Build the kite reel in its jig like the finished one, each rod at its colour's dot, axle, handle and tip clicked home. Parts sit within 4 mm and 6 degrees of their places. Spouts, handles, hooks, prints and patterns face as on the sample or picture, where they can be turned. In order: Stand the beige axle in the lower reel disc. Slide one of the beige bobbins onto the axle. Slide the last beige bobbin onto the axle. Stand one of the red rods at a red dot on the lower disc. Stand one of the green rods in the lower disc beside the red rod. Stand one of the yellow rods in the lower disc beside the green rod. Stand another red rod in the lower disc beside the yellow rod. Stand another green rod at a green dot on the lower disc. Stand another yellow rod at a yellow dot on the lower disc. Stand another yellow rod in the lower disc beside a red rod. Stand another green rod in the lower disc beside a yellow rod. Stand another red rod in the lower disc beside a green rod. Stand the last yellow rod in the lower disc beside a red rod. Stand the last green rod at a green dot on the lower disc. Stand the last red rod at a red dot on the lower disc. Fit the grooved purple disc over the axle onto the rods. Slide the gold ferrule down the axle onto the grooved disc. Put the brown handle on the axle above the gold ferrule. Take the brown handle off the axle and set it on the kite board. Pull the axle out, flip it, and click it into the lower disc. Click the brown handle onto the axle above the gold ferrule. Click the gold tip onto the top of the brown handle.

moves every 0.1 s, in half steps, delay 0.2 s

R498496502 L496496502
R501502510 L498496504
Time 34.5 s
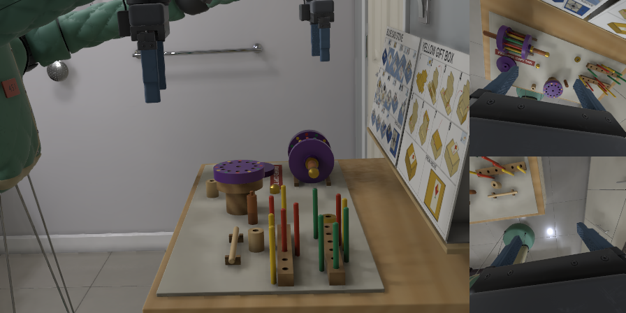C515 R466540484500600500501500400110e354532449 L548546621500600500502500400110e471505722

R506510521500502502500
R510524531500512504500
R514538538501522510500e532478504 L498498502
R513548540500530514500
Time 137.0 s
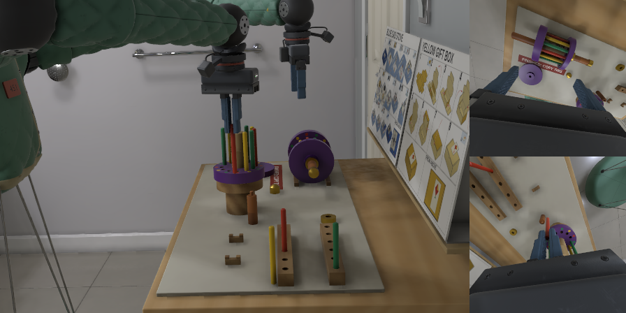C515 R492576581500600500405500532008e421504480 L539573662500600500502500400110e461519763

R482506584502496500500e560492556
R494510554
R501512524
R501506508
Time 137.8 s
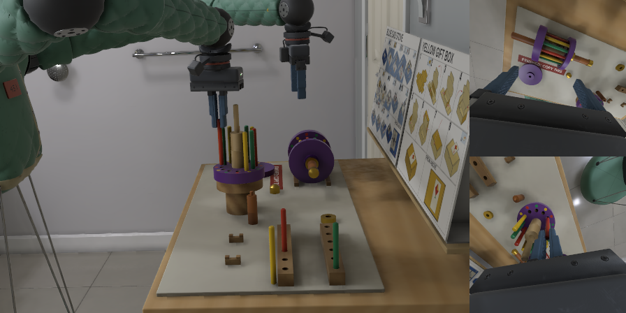C515 R487578601500600500404500529008e432501490 L539573662500600500502500400110e461519763

R498504502
R498508502
R498512502
R498518502
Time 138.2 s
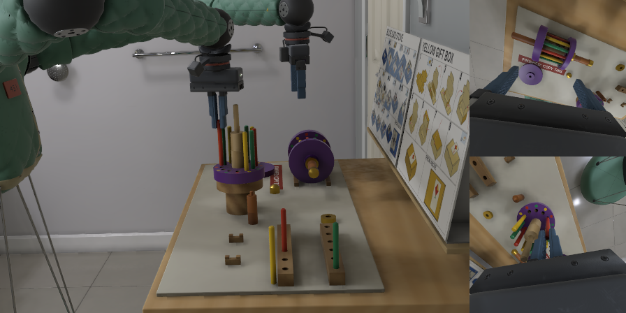C515 R487579601500600500404500529008e432502490 L539573662500600500502500400110e461519763

R498522502
R498524502
R498524502
R500514502
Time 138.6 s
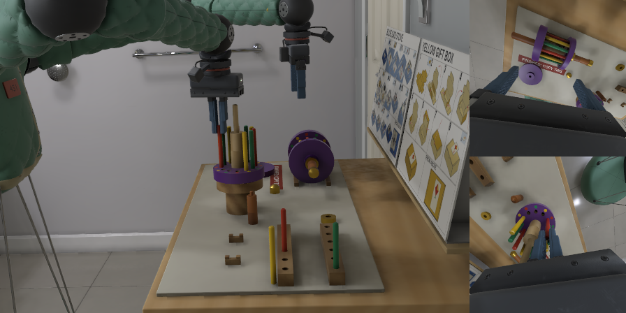C515 R487583601500600500404500529008e433504490 L539573662500600500502500400110e462519763

R500502502
hold
R498498502
hold
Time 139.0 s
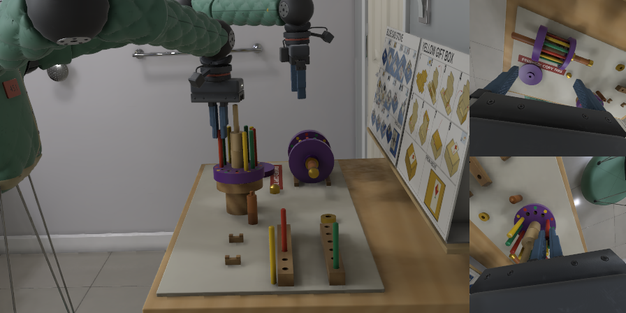C515 R487585601500600500404500529008e433505490 L539573662500600500502500400110e462519763

hold
R498498502498500500510
R498498502498500500508
hold
hold
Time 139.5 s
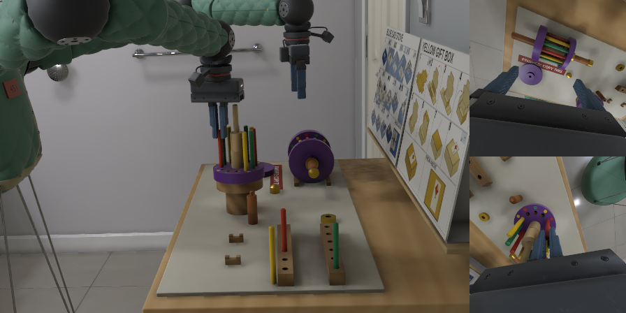C515 R487585601500600500404500529018e433504490 L539573662500600500502500400110e461519763

R498490502
R498476502e505492509
R498462502e501486506
R496454498e498488502
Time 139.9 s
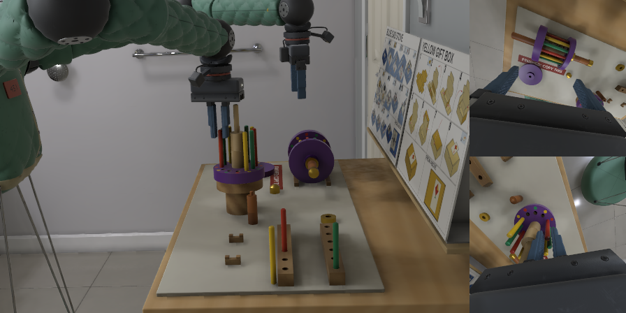C515 R487583601500600500404500529016e433503490 L539573662500600500502500400110e461519763

R494462479e487496488
R494482453e473510471
R497502425500498500500e459526455
R503512406500492500500e450536446
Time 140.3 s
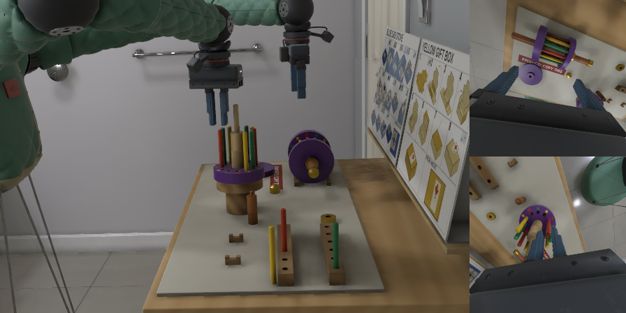C515 R487577596500600500404500529016e428501486 L539573662500600500502500400110e462519763

R508518398500490500500e448538447
R513520397500488500500e447534451
R516522399500488500510
R518520403498488500500
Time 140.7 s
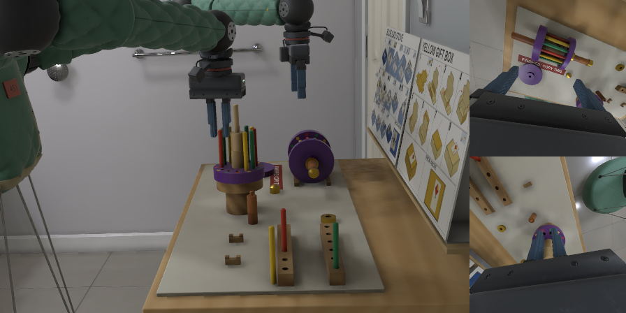C515 R489581575500600500402500522016e414509474 L539573662500600500502500400110e461519763

R520522402498488500500
R522522402500486500500e463528473
R524522398500486500500e466524478
R524518402498488500500e474522483
